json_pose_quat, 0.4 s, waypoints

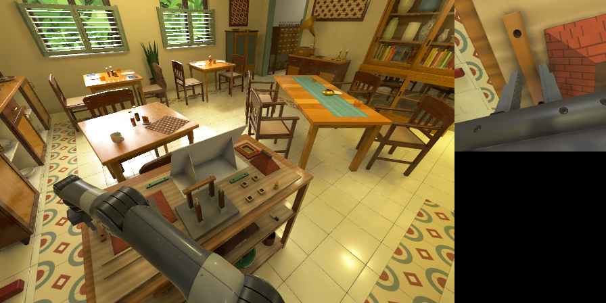R 671 283 34, -1 0 -100, 5 -100 0, 27. Base. Camera 12 103 719, 65 -48 -59, -59 -80 0
{"arm": {"position": [0.671, 0.283, 0.034], "rotation": [0.002, 1.000, 0.027, -0.003], "gripper": 0.027}, "base": [0.000, 0.000, 0.000]}

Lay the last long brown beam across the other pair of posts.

{"arm": {"position": [0.671, 0.282, 0.026]}}
